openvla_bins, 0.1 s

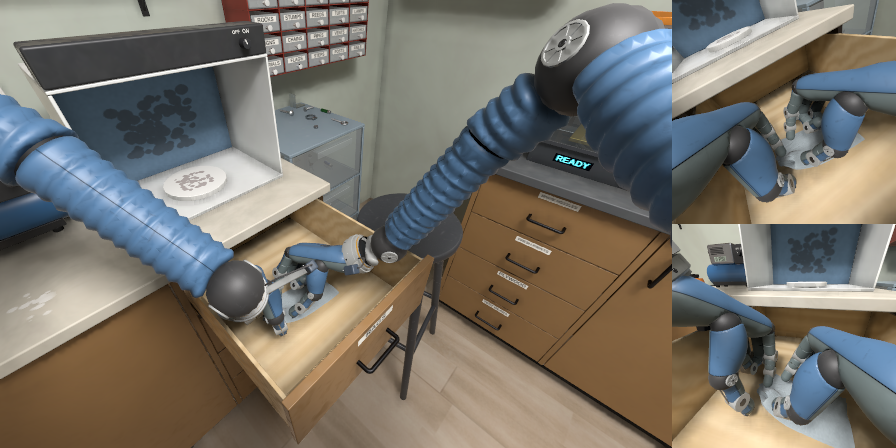R -126 196 757, -46 84 29, -70 -55 45, 21, tips 27 42 198, 28 108 200, 11 70 120, -19 65 106. L -152 229 717, 21 75 63, 58 42 -69, 25, tips 26 -40 198, 27 -111 200, 11 -70 119, -18 -65 106. Camera 1324, 0 -77 -64

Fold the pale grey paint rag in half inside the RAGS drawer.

128 128 128 128 128 128 39 128 128 128 128 128 128 128 128 128 128 128 128 126 127 128 128 128 128 44 128 128 128 128 128 128 128 128 128 128 128 128
